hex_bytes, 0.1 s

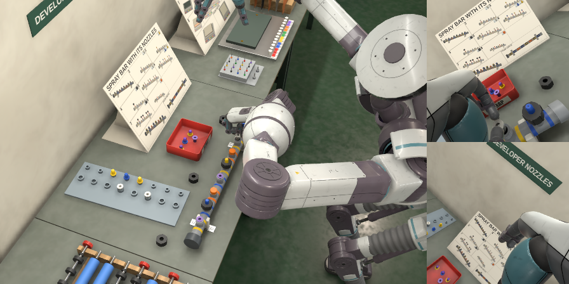R 63 897 1357, 0 100 0, -99 0 10, 119, tips 21 -14 152, 30 130 154, 6 130 155. L 135 1299 1232, -6 100 3, 93 6 -35, 4, tips 24 -39 134, 27 -73 136, 9 -55 79. Base. Camera 1398, 3 73 68, 100 -4 0

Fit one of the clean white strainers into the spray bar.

8008008008008008000008008008008008008008008008008037FB836800800800FFF800800800800800800800800800800800800
